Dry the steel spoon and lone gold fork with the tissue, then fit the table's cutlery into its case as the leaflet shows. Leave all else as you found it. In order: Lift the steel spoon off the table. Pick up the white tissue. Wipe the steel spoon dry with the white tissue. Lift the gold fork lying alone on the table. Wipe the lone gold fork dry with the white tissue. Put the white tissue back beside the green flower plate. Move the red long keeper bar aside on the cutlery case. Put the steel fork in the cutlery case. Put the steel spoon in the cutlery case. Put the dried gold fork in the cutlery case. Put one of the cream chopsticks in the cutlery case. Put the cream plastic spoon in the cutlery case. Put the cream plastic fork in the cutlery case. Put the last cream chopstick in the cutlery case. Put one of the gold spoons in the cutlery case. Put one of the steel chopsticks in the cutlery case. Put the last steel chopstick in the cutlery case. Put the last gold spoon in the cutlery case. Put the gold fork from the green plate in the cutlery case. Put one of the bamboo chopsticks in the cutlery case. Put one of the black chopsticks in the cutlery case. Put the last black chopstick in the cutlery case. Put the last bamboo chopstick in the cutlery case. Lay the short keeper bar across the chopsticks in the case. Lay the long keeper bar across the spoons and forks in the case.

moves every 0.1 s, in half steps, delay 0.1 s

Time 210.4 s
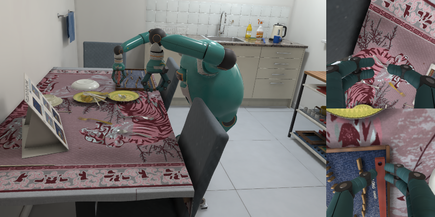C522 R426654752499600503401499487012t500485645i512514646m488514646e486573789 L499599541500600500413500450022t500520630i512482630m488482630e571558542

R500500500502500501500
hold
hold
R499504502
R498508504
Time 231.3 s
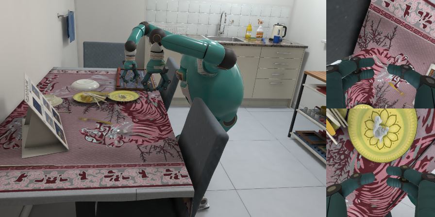C522 R456634686500600500573500568019t500481629i512517631m488518631e471557755 L499598541500600500414500450022t500520630i512482630m488482630e572558542

B505514544
B506518557
B506520563
B506520564
B506518557
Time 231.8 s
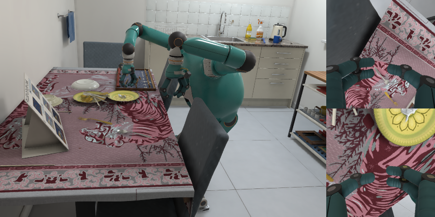C522 R455634659500600500561500579019t500481629i512517631m488518631e460557731 L522599522500600500423500436022t500520630i512482630m488482630e593558536

B505514543
B503508526
hold
hold
hold
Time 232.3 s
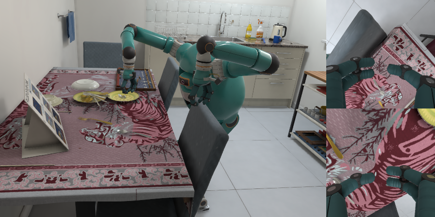C522 R459634636500600500550500587019t500481629i512517631m488518631e453557708 L543599510500600500432500426022t500520630i512482630m488482630e611558533

hold
hold
hold
hold
R507506480500498500500
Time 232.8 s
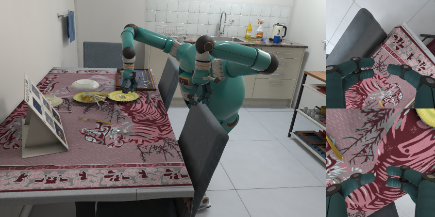C522 R459634636500600500550500587019t500481629i512517631m488518631e453557708 L543599510500600500432500427022t500520630i512482630m488482630e611558533

R516512452500494503500
R526522418502490504500
R534530394502486504500
R541540380502484504500
R541540380500484506500e536532376
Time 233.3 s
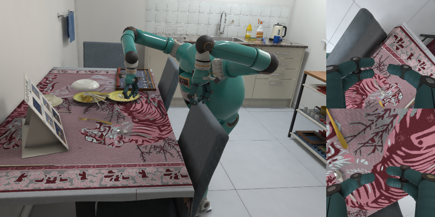C522 R463638621498600501544500590019t500481629i512517631m488518631e454561691 L543598510500600500432500427022t500520630i512482630m488482630e611558533

R541534378500486506500e551528379
R538530378500486506500
R538540383500486506500
R536552395500486506500
R528558415500488506500
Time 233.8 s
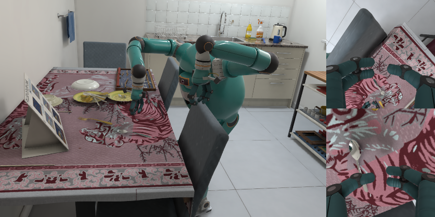C522 R475649586493600503530500596019t500481629i512517631m488518631e473575653 L543599510500600500432500427022t500520630i512482630m488482630e611558533

R521554435499492504500
R511540458500494503500
R506526476
R502512489
hold
